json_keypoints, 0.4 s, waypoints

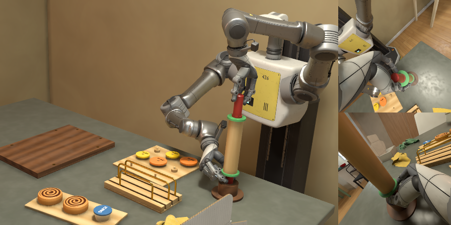R 621 338 63, -14 87 -47, 99 14 -3, 14, tips 15 28 134, 17 66 136, 7 49 68, -11 47 60. L 611 343 346, 34 4 -94, 93 10 35, 30, tips 15 -28 134, 25 -74 135, 6 -74 136, -11 -69 131. Base. Camera 1722 1374 822, -59 -73 -34, -79 61 5
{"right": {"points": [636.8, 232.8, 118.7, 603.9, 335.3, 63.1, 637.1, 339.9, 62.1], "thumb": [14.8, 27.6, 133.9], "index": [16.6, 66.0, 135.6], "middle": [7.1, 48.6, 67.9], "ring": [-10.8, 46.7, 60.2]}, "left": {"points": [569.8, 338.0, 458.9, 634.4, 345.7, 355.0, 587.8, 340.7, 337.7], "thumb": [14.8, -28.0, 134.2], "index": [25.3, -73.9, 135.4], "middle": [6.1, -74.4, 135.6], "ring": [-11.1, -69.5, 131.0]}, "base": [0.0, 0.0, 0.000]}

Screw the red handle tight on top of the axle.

{"right": {"points": [636.8, 232.9, 118.9, 610.6, 336.3, 63.1, 630.4, 339.0, 62.5], "thumb": [14.8, 42.6, 129.9], "index": [18.7, 52.3, 131.5], "middle": [7.0, 48.7, 67.8], "ring": [-10.8, 46.8, 60.2]}, "left": {"points": [584.0, 305.7, 458.3, 623.1, 363.9, 356.2, 590.8, 315.9, 335.0], "thumb": [13.9, -21.3, 134.1], "index": [25.3, -79.1, 135.4], "middle": [6.1, -79.1, 135.6], "ring": [-11.1, -79.7, 131.0]}}
